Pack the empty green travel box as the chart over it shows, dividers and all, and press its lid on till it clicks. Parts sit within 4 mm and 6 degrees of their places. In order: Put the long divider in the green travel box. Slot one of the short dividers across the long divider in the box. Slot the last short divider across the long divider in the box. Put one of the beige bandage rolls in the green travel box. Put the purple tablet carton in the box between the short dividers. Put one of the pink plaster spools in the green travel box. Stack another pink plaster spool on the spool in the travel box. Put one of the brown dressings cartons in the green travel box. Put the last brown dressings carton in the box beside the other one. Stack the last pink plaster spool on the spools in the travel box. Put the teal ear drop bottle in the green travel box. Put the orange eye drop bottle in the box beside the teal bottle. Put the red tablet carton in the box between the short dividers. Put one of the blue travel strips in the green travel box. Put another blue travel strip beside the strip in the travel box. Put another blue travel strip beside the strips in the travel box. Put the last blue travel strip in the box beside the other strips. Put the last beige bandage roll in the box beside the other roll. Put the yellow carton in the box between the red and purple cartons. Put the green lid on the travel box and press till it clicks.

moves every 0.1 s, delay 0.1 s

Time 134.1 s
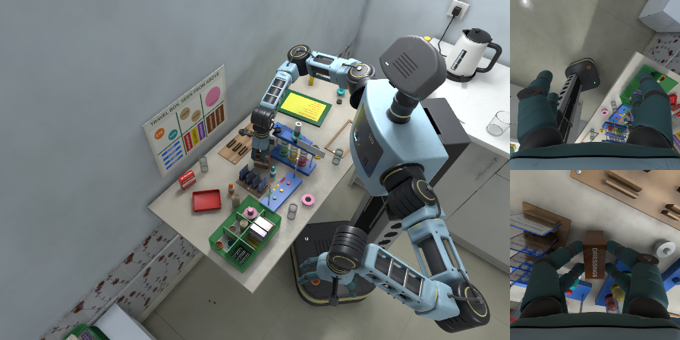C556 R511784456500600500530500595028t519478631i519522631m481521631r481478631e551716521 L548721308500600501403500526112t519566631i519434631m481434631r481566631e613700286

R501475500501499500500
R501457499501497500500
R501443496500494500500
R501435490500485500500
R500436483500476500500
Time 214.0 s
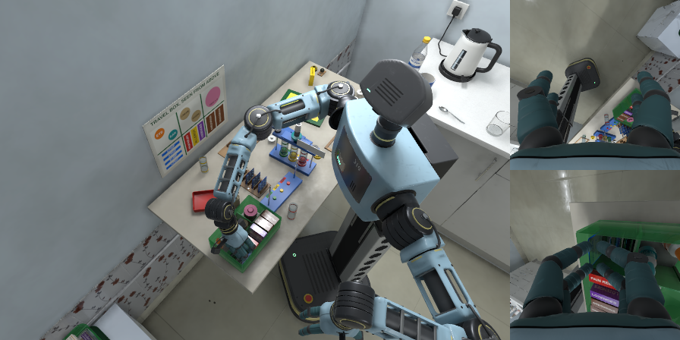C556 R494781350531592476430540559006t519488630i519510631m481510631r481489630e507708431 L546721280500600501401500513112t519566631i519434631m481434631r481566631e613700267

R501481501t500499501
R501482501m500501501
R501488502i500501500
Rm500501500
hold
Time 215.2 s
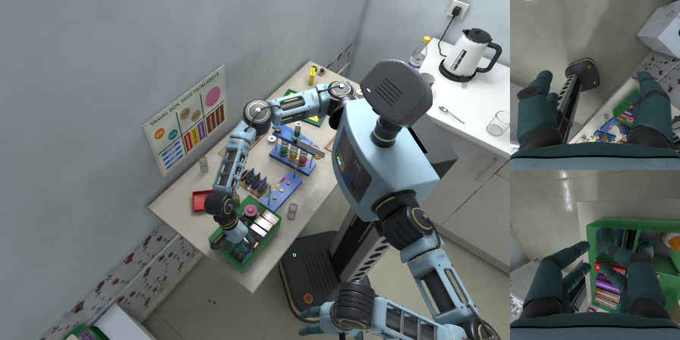C556 R494773351531592476430540559016t519484631i519516631m481516631r481484631e506704433 L546721280500600501401500513112t519566631i519434631m481434631r481566631e613700267

R503488555501500503500
R503493568502500503500
R504496574503499503500
R504498575503499502500e507488564
R504499575503499502500e512488561
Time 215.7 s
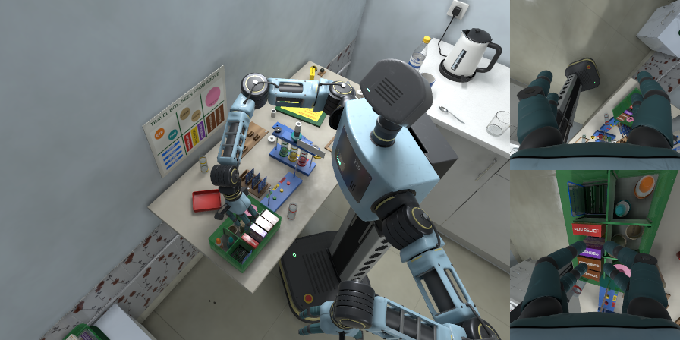C556 R495769376527594477428535560023t519480631i519520631m481520631r481481631e504697456 L546721281500600501401500513112t519566631i519434631m481434631r481566631e613700267

R504499575503500502500
R504498575503500503500
R504498576503500503500
R504499576504499503500
R504501575504499502500
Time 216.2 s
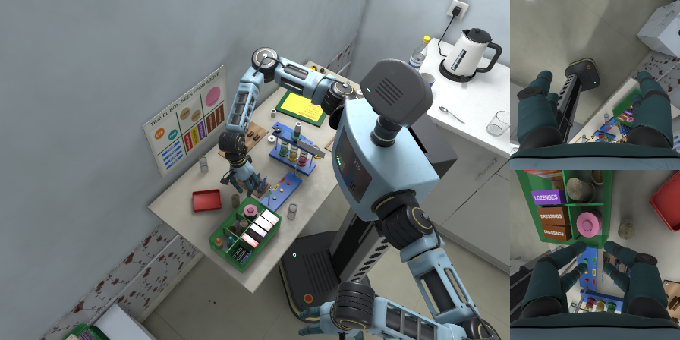C556 R497768409522596480426529561023t519480631i519520631m481520631r481480631e514693484 L546721280500600501401500513112t519566631i519434631m481434631r481566631e614700267

R504502570504499502500
R504507556503500502500
R503512541
R501513523
R500511511e502500501
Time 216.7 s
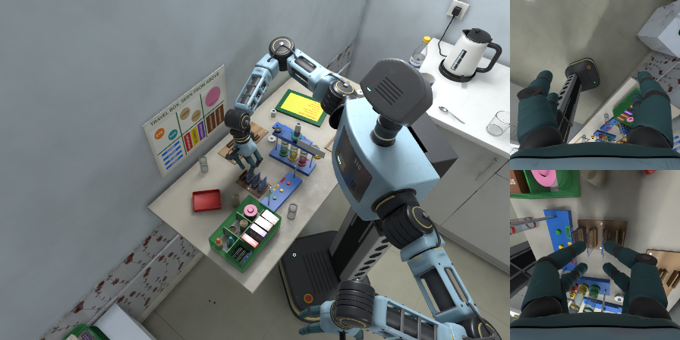C556 R499771434519597484425525561023t519480631i519520631m481520631r481480631e530696503 L546721281500600501401500513112t519566631i519434631m481434631r481566631e613700267

R501508503
hold
hold
hold
hold
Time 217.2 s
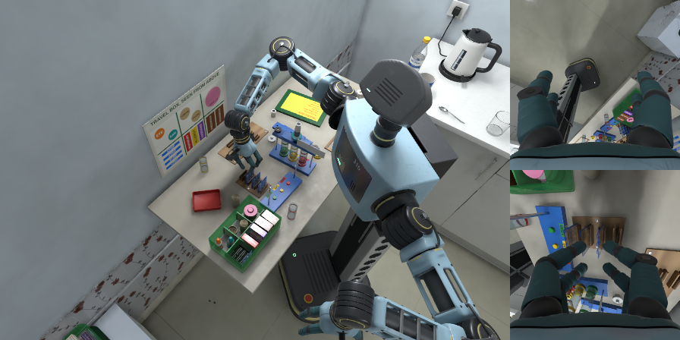C556 R499773435519597485425525562023t519480631i519520631m481520631r481480631e531696504 L546721281500600501401500513112t519566631i519434631m481434631r481566631e613700267

hold
R500500500
hold
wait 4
R501500500
hold
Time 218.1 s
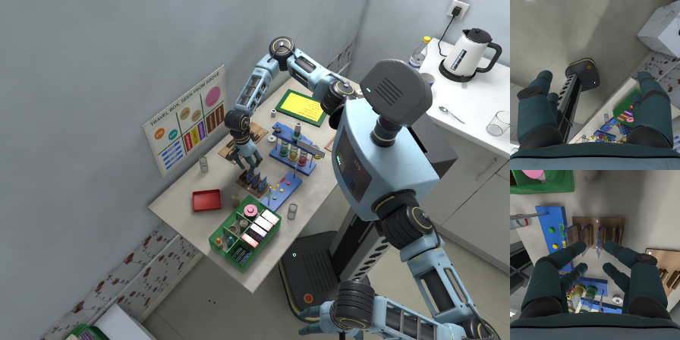C556 R499773435519597485425524562023t519480631i519520631m481520631r481480631e530696504 L546721281500600501401500513112t519566631i519434631m481434631r481566631e613700267

hold
R502503499t500505500i500496500m500496500r500505500
R502506498500500501500
R502513498i500496500m500496500
R502518499t500503499i500496499m500496499r500504499
R501520500t500507497i500490496m500490496r500510496
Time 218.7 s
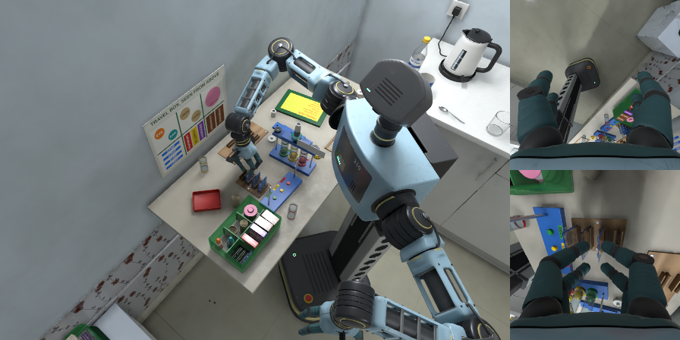C556 R499776434519597485425524562014t519485631i519516631m481516631r481485631e529697503 L546721281500600501401500513112t519566631i519434631m481434631r481566631e613700267

R501518501t501500500i500499500m500499500r500501500
R500511501t500498501r500498501
R501505501
Ri500502501m500502501
hold
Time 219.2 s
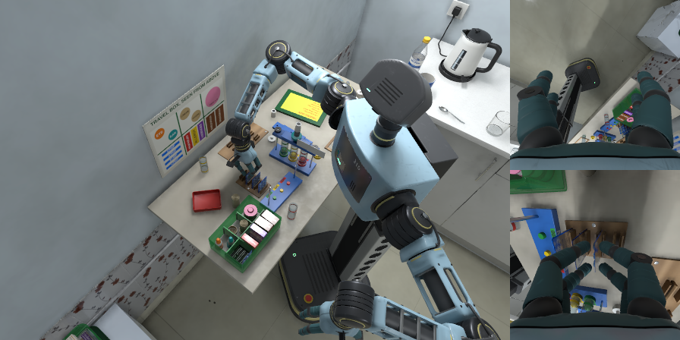C556 R499782434518597485425524562012t519486631i519514630m481514631r481487631e528699502 L546721281500600501401500513112t519566631i519434631m481434631r481566631e613700267

hold
Rt500505500i500496500m500496500r500504500
R501500501
Rt500505500i500496500m500496500r500505500
Rt500505500i500496500m500496500r500505500
Rt500505500i500496500m500496500r500504500
Rt500500499i500501500m500498500r500505500
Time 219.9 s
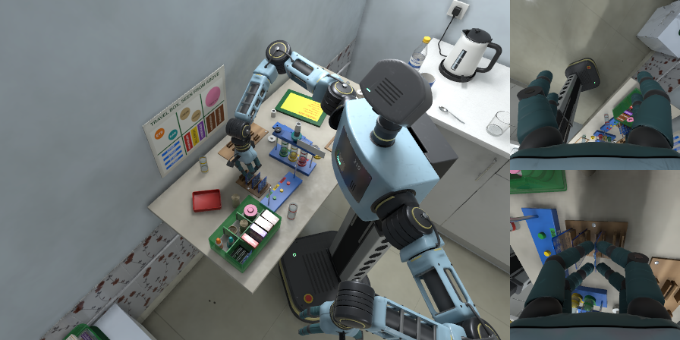C556 R499782434518597485425524562002t519492631i519510631m481510631r481491631e528699502 L546721281500600501401500513112t519566631i519434631m481434631r481566631e613700267

Rt500503498i500495498m500496498r500504498
Rt500505497i500491496m500492496r500507496
hold
Ri500493497
R501494500
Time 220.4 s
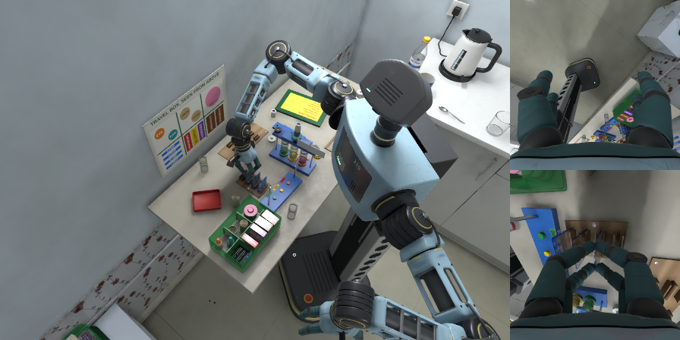C556 R499782434518597485425524562000t519493630i519509631m481508630r481493631e528699502 L546721281500600501401500513112t519566631i519434631m481434631r481566631e613700267

R501483500
R500469497r500507497
R497456492
R493452478
R488456461e475480473
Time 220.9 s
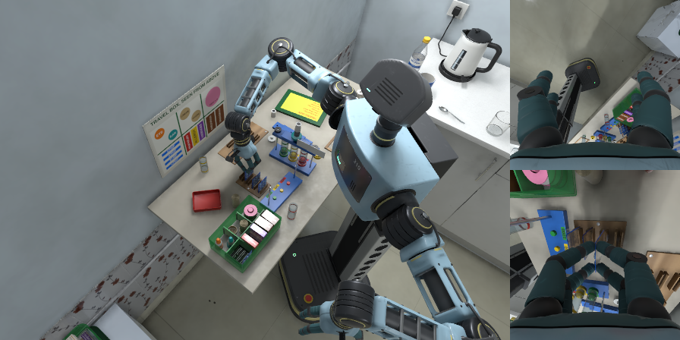C556 R499771433518597485425524562000t519493630i519509631m481508630r481493631e529697503 L546721281500600501401500513112t519566631i519434631m481434631r481566631e613700267

R487467445500499499500e464480458
R489477434e462481449
R495486429
R500491427
R503494427
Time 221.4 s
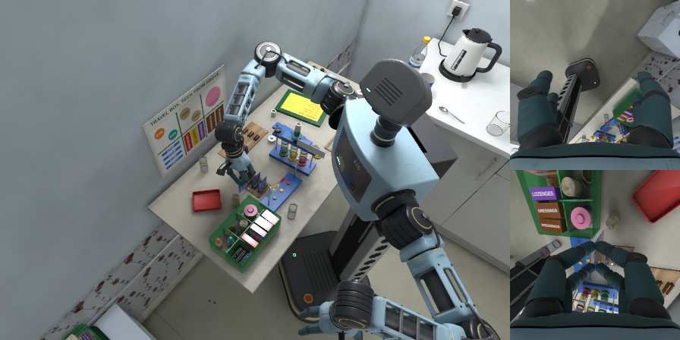C556 R493759407519597486425524561000t519493630i519509631m481508630r481493631e515689486 L546721280500600500401500513112t519566631i519434631m481434631r481566631e613700267

R504495427
R503496427e484500433
R502497426e490502432
R501498427e496504431
R501499429e502507431
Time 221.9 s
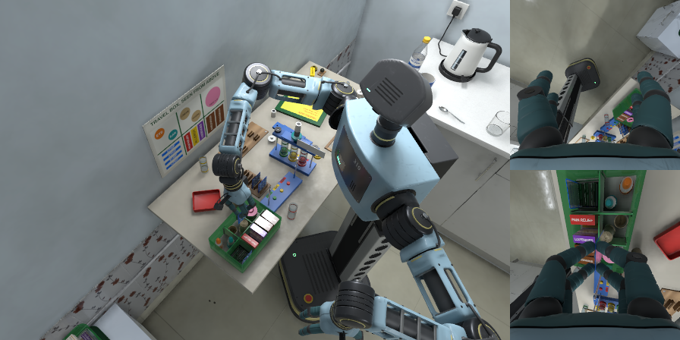C556 R493757374520597486425524561000t519493630i519509631m481508630r481493631e505688457 L546721280500600500401500513112t519566631i519434631m481434631r481566631e613700267

R500503438498501501500
R500509454
R500513472
R500513488
R499510498
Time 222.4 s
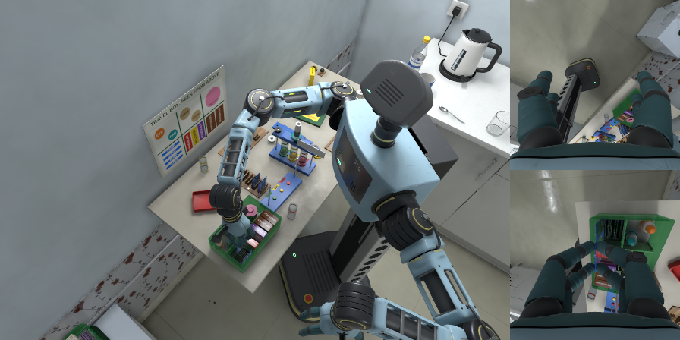C556 R492760352520597485425525561000t519493630i519509631m481508630r481493631e506692433 L546721280500600501401500513112t519566631i519434631m481434631r481566631e613700267

R499506501499500500500
R500503502
hold
hold
hold
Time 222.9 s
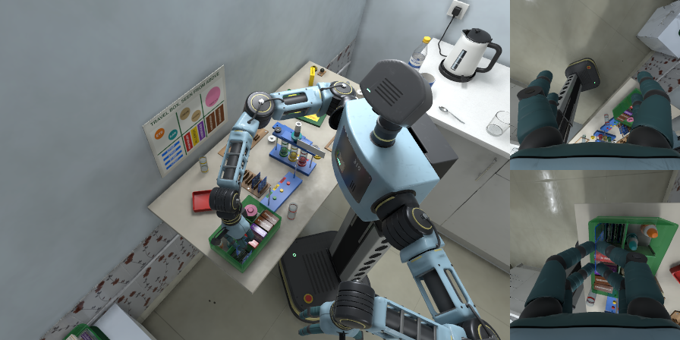C556 R492762351520597484425525561000t519493630i519509631m481508630r481493631e507694431 L546721280500600501401500513112t519566631i519434631m481434631r481566631e613700267

hold
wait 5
R500500504496500503500
R499503505492501506500
R499511505
R499520503t500503499i500492497
